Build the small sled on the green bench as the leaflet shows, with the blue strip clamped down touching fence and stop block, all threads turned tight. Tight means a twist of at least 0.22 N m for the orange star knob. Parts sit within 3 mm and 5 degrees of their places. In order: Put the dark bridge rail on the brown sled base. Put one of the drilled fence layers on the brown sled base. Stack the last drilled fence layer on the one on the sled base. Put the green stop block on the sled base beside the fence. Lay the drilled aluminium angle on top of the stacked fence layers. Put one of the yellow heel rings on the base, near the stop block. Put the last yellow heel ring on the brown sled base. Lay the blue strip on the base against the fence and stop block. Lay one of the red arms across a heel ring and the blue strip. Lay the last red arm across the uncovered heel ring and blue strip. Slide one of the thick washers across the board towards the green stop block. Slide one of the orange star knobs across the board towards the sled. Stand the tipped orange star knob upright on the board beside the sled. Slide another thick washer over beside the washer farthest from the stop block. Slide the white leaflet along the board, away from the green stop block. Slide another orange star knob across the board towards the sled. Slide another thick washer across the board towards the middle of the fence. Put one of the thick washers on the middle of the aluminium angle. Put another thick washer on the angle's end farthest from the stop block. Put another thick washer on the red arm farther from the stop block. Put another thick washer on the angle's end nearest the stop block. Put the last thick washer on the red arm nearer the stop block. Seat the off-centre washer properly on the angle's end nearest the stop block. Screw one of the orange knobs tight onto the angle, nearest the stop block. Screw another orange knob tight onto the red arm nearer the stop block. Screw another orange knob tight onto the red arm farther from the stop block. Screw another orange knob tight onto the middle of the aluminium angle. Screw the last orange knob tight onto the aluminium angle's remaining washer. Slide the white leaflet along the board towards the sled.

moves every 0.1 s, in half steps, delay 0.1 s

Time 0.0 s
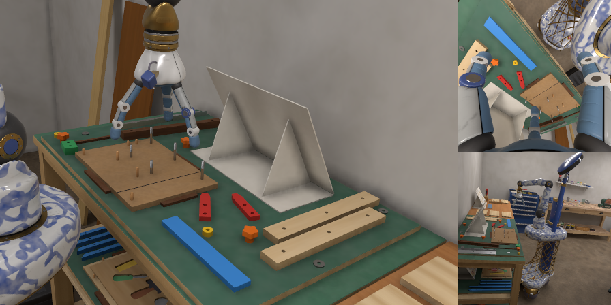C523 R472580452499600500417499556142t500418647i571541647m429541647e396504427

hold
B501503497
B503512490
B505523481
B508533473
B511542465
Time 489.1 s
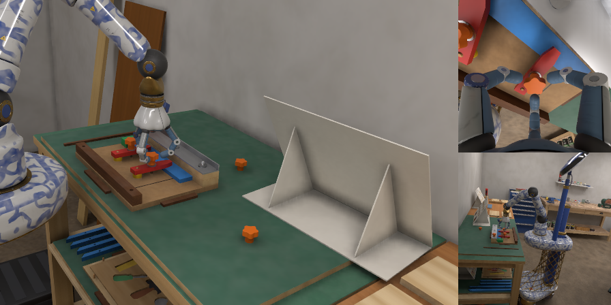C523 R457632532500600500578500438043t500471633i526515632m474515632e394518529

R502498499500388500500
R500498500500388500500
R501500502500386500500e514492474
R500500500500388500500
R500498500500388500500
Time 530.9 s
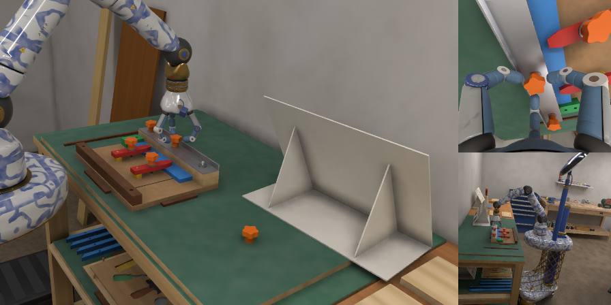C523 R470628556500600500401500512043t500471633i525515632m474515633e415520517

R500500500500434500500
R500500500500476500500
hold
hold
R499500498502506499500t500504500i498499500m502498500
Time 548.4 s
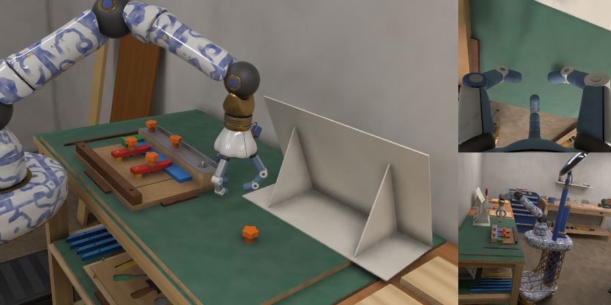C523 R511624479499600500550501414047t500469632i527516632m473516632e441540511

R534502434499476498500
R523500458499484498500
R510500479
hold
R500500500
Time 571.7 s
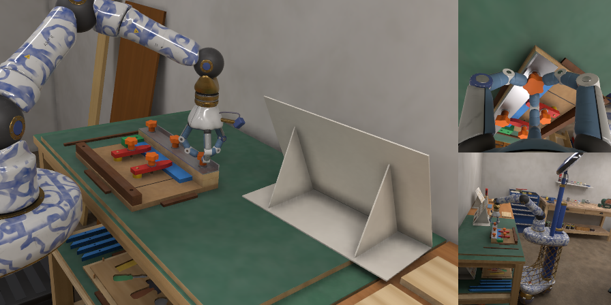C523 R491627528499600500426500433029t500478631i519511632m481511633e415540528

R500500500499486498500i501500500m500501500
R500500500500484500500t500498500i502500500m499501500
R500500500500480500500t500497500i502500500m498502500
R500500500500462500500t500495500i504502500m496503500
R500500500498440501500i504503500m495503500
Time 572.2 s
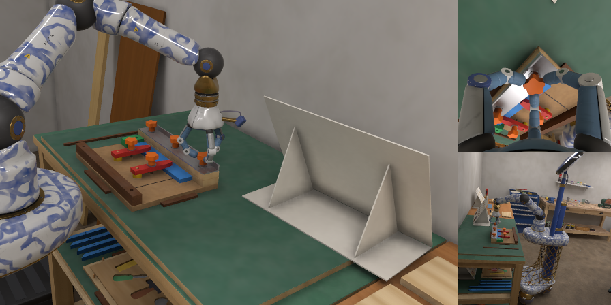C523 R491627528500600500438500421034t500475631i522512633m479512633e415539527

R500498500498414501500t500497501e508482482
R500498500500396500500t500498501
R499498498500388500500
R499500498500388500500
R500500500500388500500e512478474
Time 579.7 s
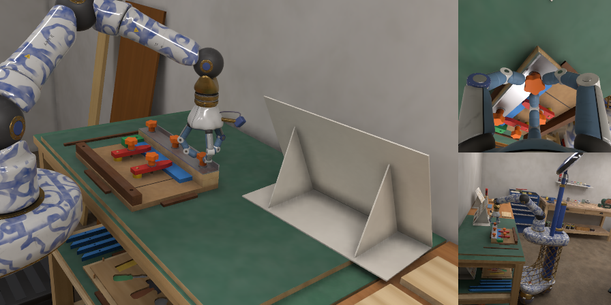C523 R491627528500600500434500425033t500474632i520511633m478512634e415539527

R500500500500438500500t500497500m495504499
R499498498500416500500m496503499e505482483
R499500498498398501500t500500501m499501500
R500500500497388499500
R500498500500386500500m501499500
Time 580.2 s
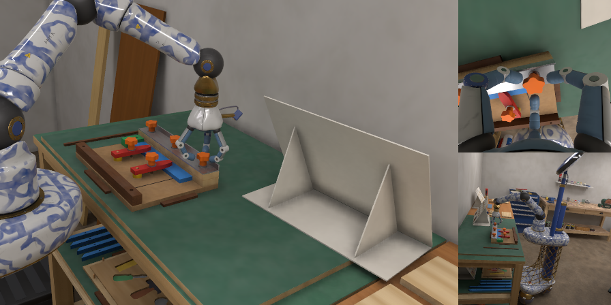C523 R491628528500600500500500400044t500471632i526515632m473516632e416535523

R500498500500388500500
R500500500500388500500
R500500500498386501500e514482474
R500498500498386501500
R501498502500388500500
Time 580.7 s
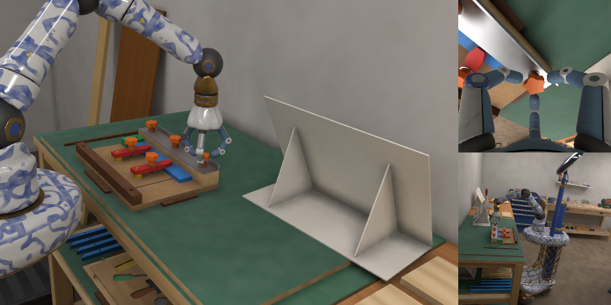C523 R491628528500600500587500451043t500471633i526515632m474515632e420528515

R500500500501388502500
R499500498498388501500e514486476
R500498500500386500500
R500498500500388500500
R502500499498388501500
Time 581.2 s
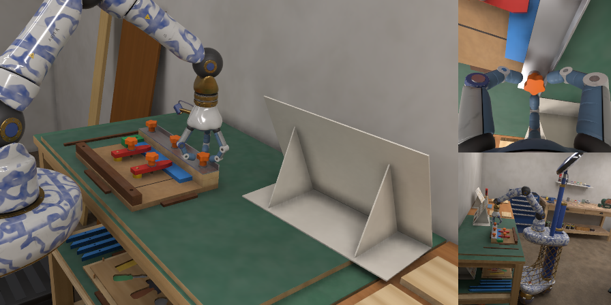C523 R491628528500600500586500551043t500471633i526515632m474515632e424524507

R500500500498386501500
R500500500500386500500e513494478
R500498500500386500500
R500500500498388501500
R500500500498388501500
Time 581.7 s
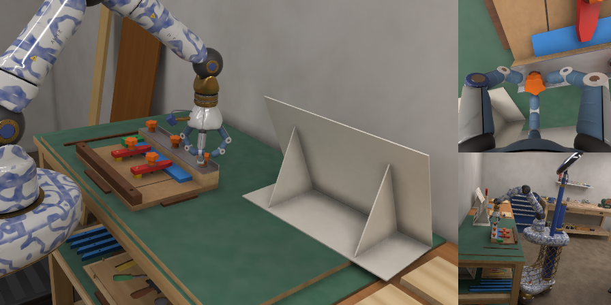C523 R491628528500600500498500600043t500471633i526515632m474515632e428521500

R500500500500388500500
R500498500500388500500
R500498500500388500500
R500500500498388501500e510498481
R500500500498386501500
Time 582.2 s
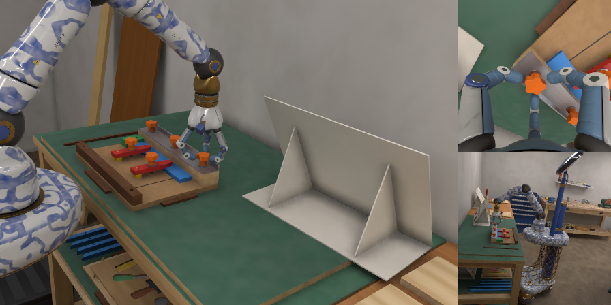C523 R491627528500600500412500548043t500471633i526515632m474515632e432520493

R498500501500386500500
R500500500500394500500
R500500500500434500500
R500500500500476500500
hold
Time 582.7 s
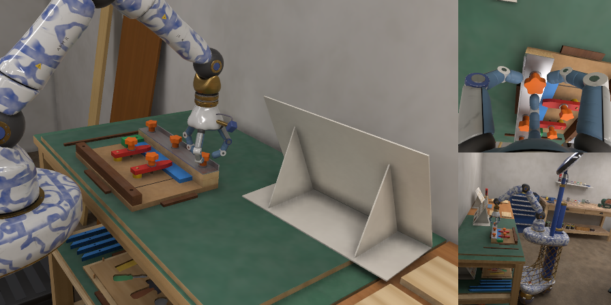C523 R491628528500600500405500468043t500471633i526515632m474515632e436520488

hold
R500500500500506500500t500503499i498499500m502499500
R500500500500508500500t500509499i493496500m507496500
R500500500500510500500t500502500i497498500m503499500
R500500500500510500500t500502499i496498498m504498498
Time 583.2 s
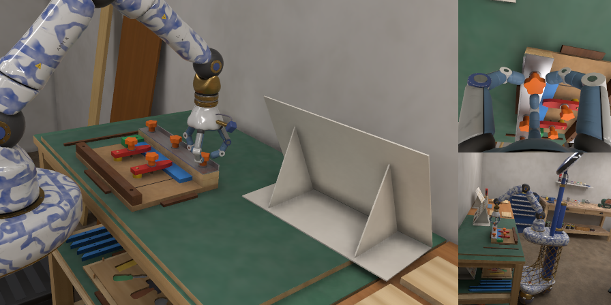C523 R491628528500600500404500472035t500476632i523513632m477513633e436520488

R500498500500512500500t500504498i494496496m507496496
R500498500500516500500t500507497i492496495m508495495
R500500500500536500500t500507497i491495495m508495496
R500500500500560500500t500503498i493497496m505497497
R498498501502586499500i494498497e484500521
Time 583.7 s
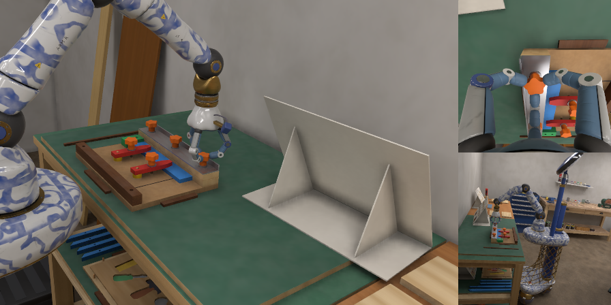C523 R491628528500600500401500488029t500478631i521511631m481511630e435520489

R498498501502604499500t500504498i492497496m506496497
R500498500500612500500t500505497i491496495m507496496
R500498500501614502500t500506497i490496495m508495495
R500498500501614502500
R500498500500614500500
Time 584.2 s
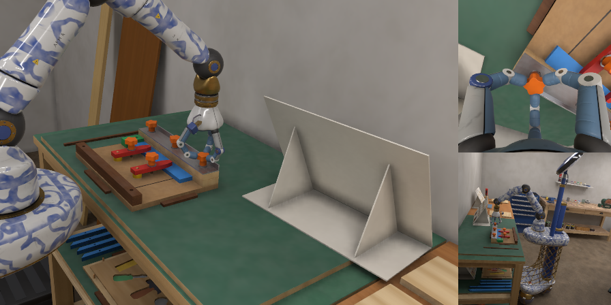C523 R491628528500600500440500580029t500478631i521511631m481511631e431521494

R500500500500614500500e483504530
R500500500502614499500i490496494
R500498500502614499500
R500498500500614500500
R500500500500614500500
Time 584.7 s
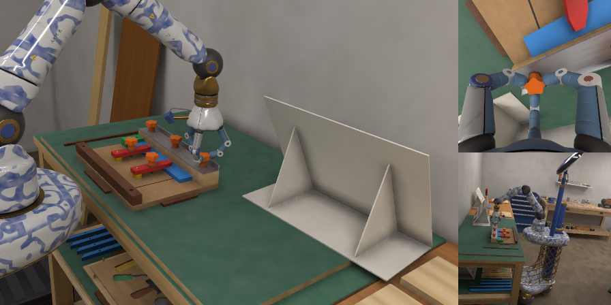C523 R491628528500600500540500591029t500478631i520511631m481511631e427522501

R500500500502612499500e483512530
R502500499502614499500
R502498499500614500500
R501498497500614500500
R499498498502612499500
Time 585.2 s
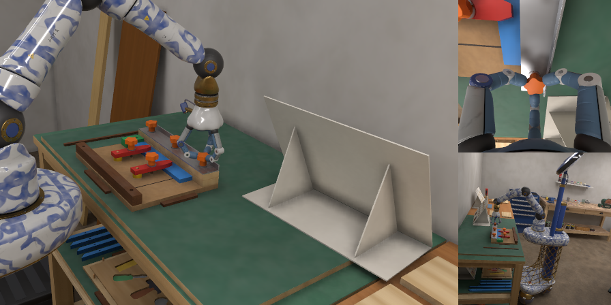C523 R491628528500600500600500510029t500478631i520511631m481511631e423525509

R499500498502614499500e483516530
R499500498500614500500
R499498498500614500500
R499498498500614500500
R499498498499614498500e483524534
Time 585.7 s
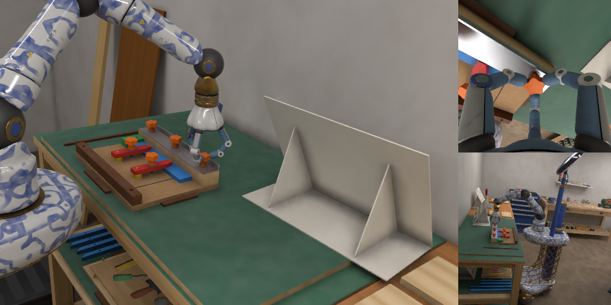C523 R491628528499600500557501418029t500478631i520511631m481511631e419529516

R499498498499614498500
R499500498502612499500
R499498498502612499500
R499498498500614500500e486534531
R499498498498606501500
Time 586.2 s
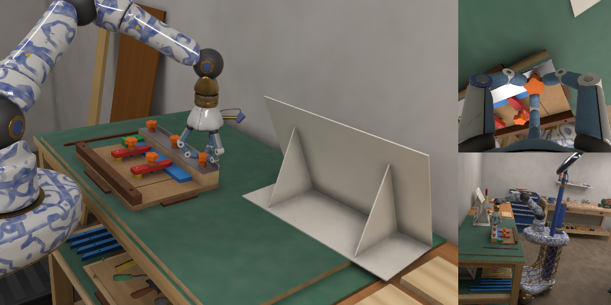C523 R491628528500600501457501410029t500478631i520511631m481511631e416536524

R499498498498566501500
R499498498500526500500
Rt500505497i492498495m506496496
Rt500506497i491497495m508496495
R499498498500498500500t500505497i492498496m506496496
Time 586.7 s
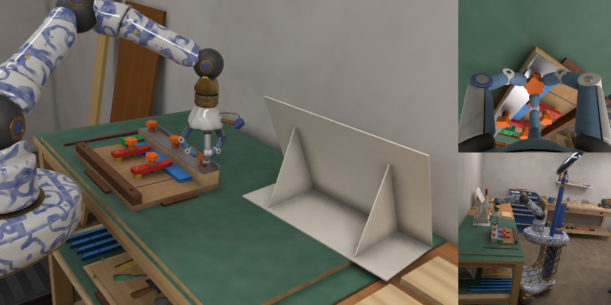C523 R491628528500600500424500435029t500478631i520511631m481511631e414540528

R499498498500494500500t500502499i497499499m502499499
R499498498500490500500t500499500i501500500m500501500
R497498499498488501500t500498500i502500500m499501500
R498500501498488501500t500498500i502501500m499501500
R500500500500484500500t500498500i502501500m498501500
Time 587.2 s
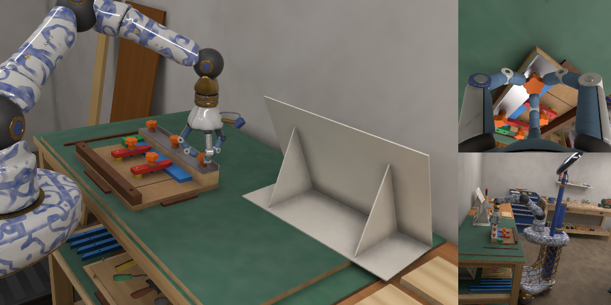C523 R491628528500600500429500429032t500475632i521511631m480511631e414540528

R500500500500478500500t500496500i503502500m497502500
R499500498500462500500
R500500500500440500500
R500498500500416500500m498501501e505480483
R500498500500398500500t500499501i501501501m498501501
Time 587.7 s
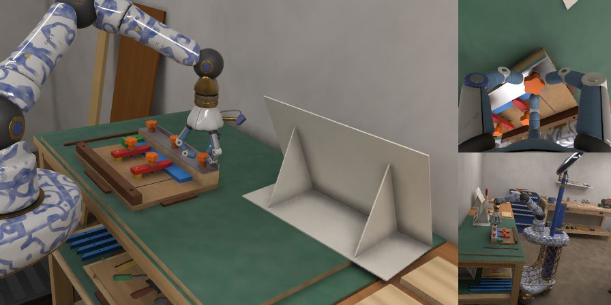C523 R491628528499600500461500408039t500471632i524513631m477513631e415537525

R500500500500388500500m498501501
R500500500500386500500i501501501m499501501
R500498500500386500500
R500498500500386500500e511480472
R500498500500388500500
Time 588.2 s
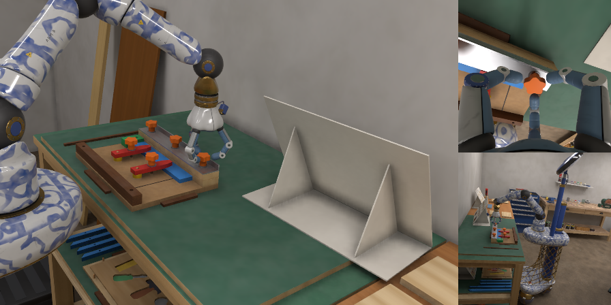C523 R491628528500600500559500419042t500471633i525514632m475514632e419530518

R500500500500388500500
R500500500500386500500
R500500500498388501500
R500498500498388501500e513486476
R500498500500386500500
